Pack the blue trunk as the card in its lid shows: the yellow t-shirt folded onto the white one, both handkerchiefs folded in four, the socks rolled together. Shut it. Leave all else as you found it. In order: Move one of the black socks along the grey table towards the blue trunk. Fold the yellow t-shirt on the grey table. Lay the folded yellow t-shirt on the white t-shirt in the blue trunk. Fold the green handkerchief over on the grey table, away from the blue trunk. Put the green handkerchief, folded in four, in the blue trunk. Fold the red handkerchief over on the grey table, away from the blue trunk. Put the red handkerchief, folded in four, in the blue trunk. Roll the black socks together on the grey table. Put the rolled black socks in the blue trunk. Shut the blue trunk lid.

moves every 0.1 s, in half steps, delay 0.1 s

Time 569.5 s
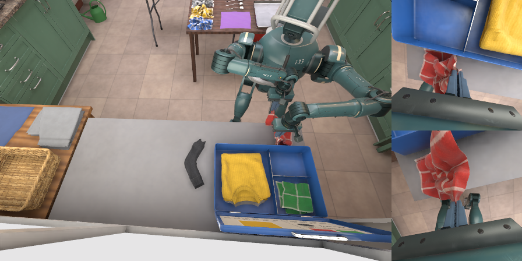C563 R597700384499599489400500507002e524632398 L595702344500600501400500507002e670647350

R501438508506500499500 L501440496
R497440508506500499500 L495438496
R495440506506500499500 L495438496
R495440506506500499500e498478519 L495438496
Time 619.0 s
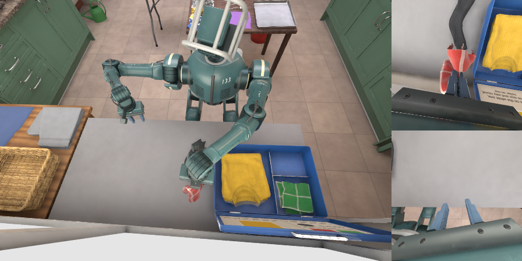C563 R424694365500600500402500481040e391664426 L498677284492600501598508485003e555643336

B496539511
B496538510
B496536510
B496535509
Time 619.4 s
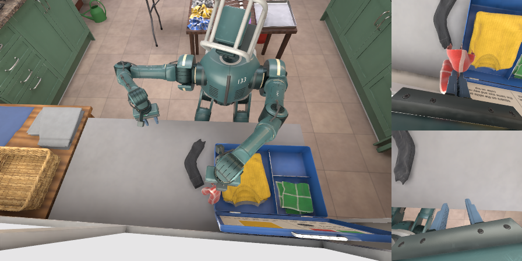C563 R440694362500600500402500478040e403664423 L517677283492600501599508487003e569643336

B496534509
B496532508
B497530508
B497528507
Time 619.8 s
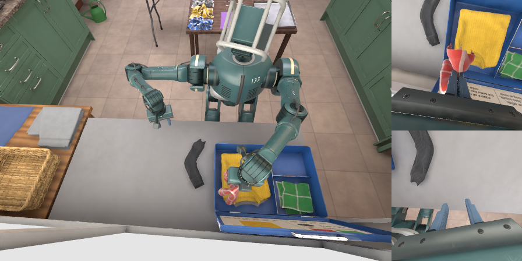C563 R456694359500600500403500476040e417664419 L535677282492600501599508490003e586643337

B497526507
B497524506
B498522506
B498519505
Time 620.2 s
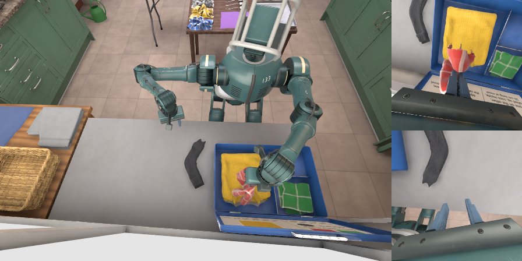C563 R468694357500600500403500474040e429664416 L549677282492600501599508492003e599643337

B499517504
B499514504
B499511503
B499509502
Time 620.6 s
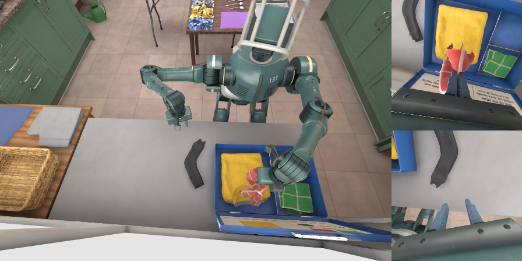C563 R477694356500600500404500473040e437664414 L559677282492600501599508493003e609643338

B499506501
B499504501
hold
hold
